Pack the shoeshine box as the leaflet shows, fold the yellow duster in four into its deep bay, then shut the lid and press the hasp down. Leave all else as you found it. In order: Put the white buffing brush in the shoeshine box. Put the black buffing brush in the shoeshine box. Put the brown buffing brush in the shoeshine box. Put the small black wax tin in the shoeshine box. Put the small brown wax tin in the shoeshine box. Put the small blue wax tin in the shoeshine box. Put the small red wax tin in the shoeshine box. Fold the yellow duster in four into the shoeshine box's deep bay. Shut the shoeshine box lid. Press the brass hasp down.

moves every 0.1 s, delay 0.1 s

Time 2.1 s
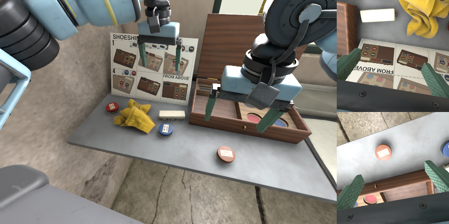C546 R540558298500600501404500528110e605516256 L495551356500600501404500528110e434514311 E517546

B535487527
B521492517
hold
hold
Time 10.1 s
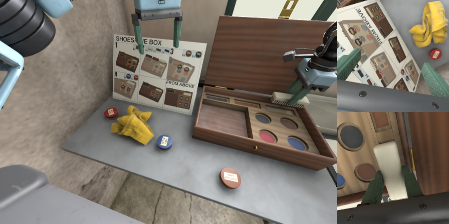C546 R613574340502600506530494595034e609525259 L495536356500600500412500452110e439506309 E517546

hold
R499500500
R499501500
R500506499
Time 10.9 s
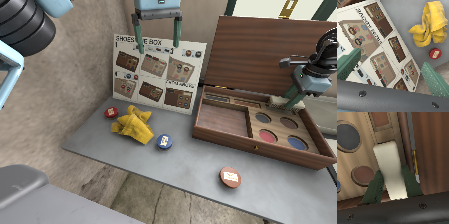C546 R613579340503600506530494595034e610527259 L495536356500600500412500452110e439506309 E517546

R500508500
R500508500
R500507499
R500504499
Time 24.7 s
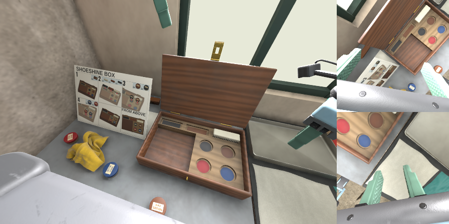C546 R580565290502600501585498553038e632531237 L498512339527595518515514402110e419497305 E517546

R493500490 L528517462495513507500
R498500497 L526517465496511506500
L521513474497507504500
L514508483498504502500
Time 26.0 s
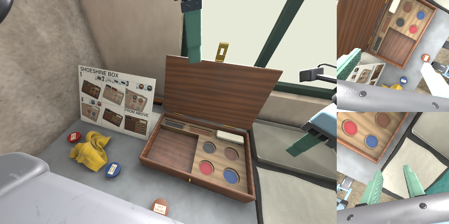C546 R575565285501600501589499546038e631530238 L513522318517598504491506401110e431496307 E517546

B523529562
B524530564
B523528560
B519524552
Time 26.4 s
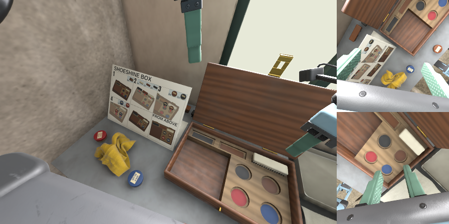C546 R576565285501600500589499546038e632530236 L513522318518598504491506401110e432496306 E517546

B514517539
B508509522
hold
hold
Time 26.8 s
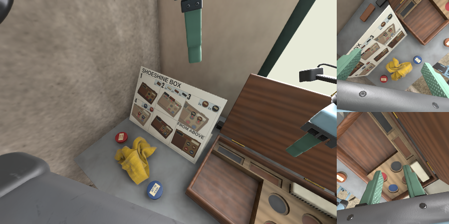C546 R576565285501600500589499546038e632530236 L513522318518598504491505401110e433496305 E517546

hold
hold
hold
hold
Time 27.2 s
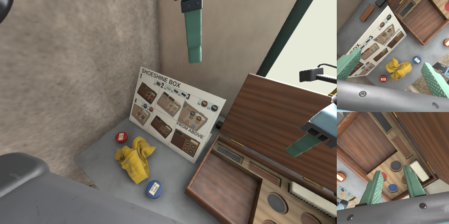C546 R576565285501600500589499546038e632530237 L513522318517598504491506401110e432496306 E517546

hold
hold
Le501504503
Le503509506
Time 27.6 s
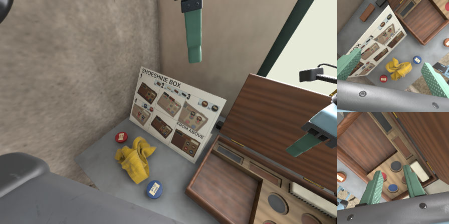C546 R576565285501600500589499546038e632530236 L513522318517598504491506401110e432496306 E517546

Le504512507
R502499497 L503502501500500500478
R506494491501502500500 L510504502502502500500
R511490483502505500500 L521507504504504500500
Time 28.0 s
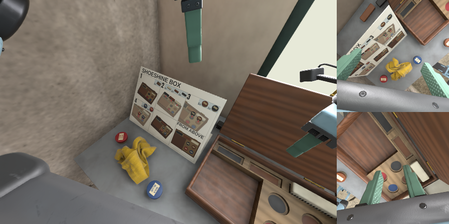C546 R576565285501600500589499546038e632530236 L514522318518598504491506401102e434500308 E517546

R517486474504509501500 L533511507507507500500
R522486467506513501500 L541515510510510500500
R524490464507515502500 L546516510512511500500
R524497464507516502500 L546516511513512499500
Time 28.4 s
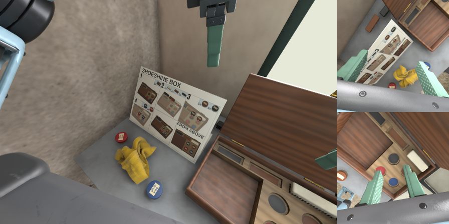C546 R583559274501600507594497534038e637529222 L527527321518598512481515403088e445501308 E517546

R527506465505517502500 L545515511514513499500
R531514467503516503500 L544515511514512499500e534511497
R536521471500515502500 L546516511513512499500e535512495
R539527477498514502500 L546516511513512500500e535511492
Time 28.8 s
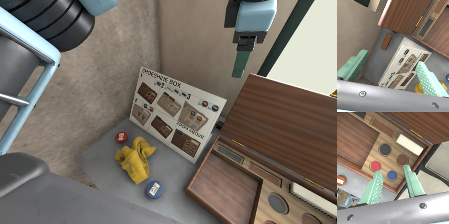C546 R595561259499599515600499510038e641535195 L547534326523594527463534413088e460504307 E517546

R540530483497512502500 L544515511512511500500
R542530487496511501500 L540513510510510499500
R542531490495510500500 L530511508507507499500
R542531494495508500500 L519506505504503499500
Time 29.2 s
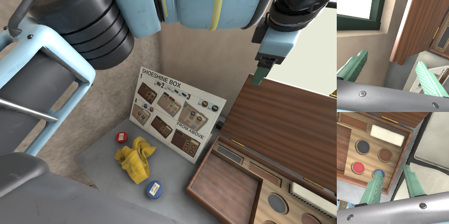C546 R613574251499599511599502490038e637540175 L566541330529588537450547428088e475509303 E517546

R543530497495507500500 L508502502
R544529498496507499500e500503498 L502501501501500500500
R544529500496507499500e502504502
R544529502497506499500
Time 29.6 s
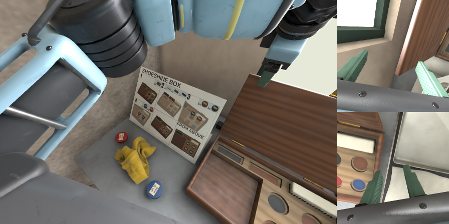C546 R631587249499600504598501478038e636541170 L571542332530587540448550431088e479511301 E517546

R541527503498504499500
R536524502499503499500
R528518502
R518510503500501500500
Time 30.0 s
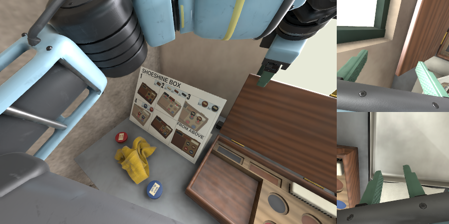C546 R649600250500600500596500471038e637542173 L571542332530587540448550431088e479511301 E517546

R508504502
R501501501
hold
hold
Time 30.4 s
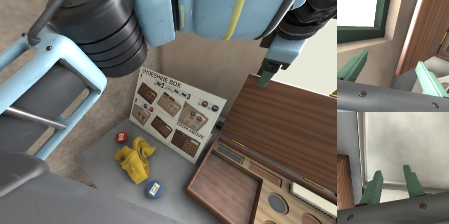C546 R654602250500600500595500470038e638542175 L571542332530587540448550431088e479511301 E517546

L500508500
L500516500500500500496
L500523500
L500525500500500500474
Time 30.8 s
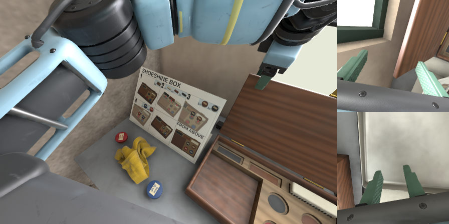C546 R654602250500600500595500470038e638542175 L571546332530587540448550431084e479512302 E517546

L501522500
L499515498
L494505492
L489496486
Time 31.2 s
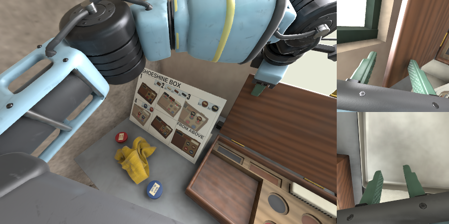C546 R654602250500600500595500470038e638542175 L571555331530587540448550431058e478516304 E517546

L486491480501500499500
L483492476
L481495473
L479499471501500499500
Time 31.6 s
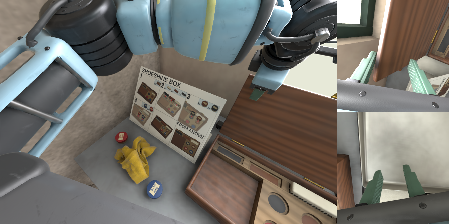C546 R654602250500600500595500470038e638542175 L566553325531586541448551431058e471512306 E517546

L477503468
L476508465500501500500
L475513464500501500500
L475514466501500499500
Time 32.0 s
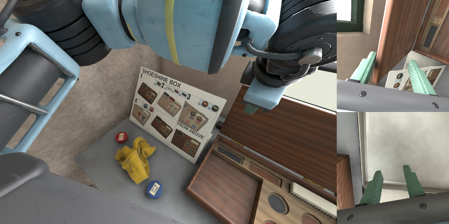C546 R654602250500600500595500470038e638542175 L554554310532585542449553432058e463509309 E517546

L476518468e491496501
L478523470501500500500
L480527472
L482531473500500499500
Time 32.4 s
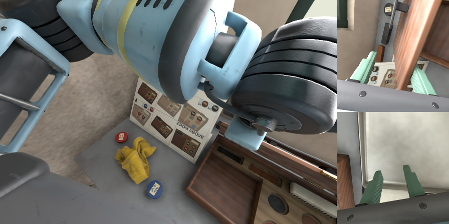C546 R654602250500600500595500470038e638542175 L544562296533583544450555434058e459508310 E517546

L484534476
R499500501500500500523 L486536478501500500500
R495499507500499500500 L488538481501500500500
R488497514501497500500 L491536485e514514500
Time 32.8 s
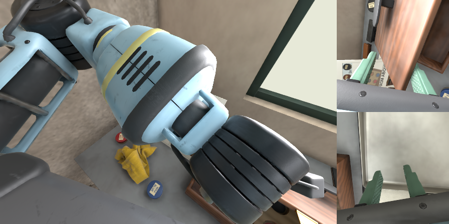C546 R654602251500600500595500470046e638542175 L535576285534582545450557435058e461513311 E517546

R479494524501493500500 L494530489500499499500
R471491533502490501500 L497521493
R466491538503487501500 L500511497500500500500
R465493539503486501500
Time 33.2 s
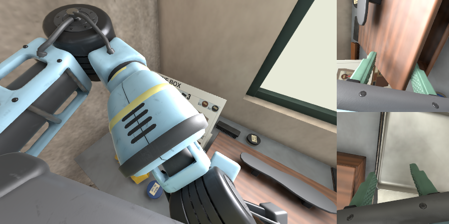C546 R647600258500600501597500478061e640542182 L531589280535581546451558435058e466519311 E517546

R464494540503485501500
R464495539504484502500e503497536 L503499501
R464495540504484502500e501496536
R465495540504484501500e498499541
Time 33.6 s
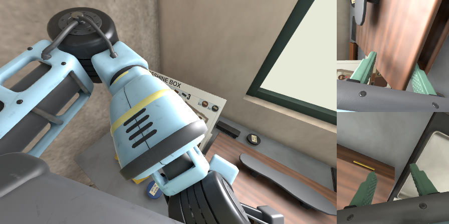C546 R629596277497600506600503503061e641542197 L531590279535582546450558435059e467519311 E517546

R464498540503484501500
R464500540503485501500
R464501539504485501500
R464500539504485502500
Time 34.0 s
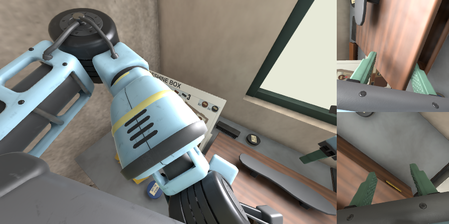C546 R615596293494599509597503524061e640543216 L531591280535582546450558435058e467520311 E517546

R464501539503485502500e486500543
R464502540503485501500e484499541
R464503540504485501500e481502541
R464505539504486501500e478504540
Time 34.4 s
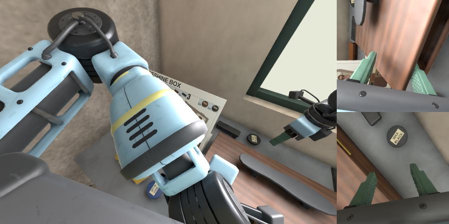C546 R597595312489599512587503548061e634543235 L531591279535582546450558435058e467520311 E517546

R464509538503486501500e476506537
R464511538504485501500
R468517534504485501500
R472522529503487501500
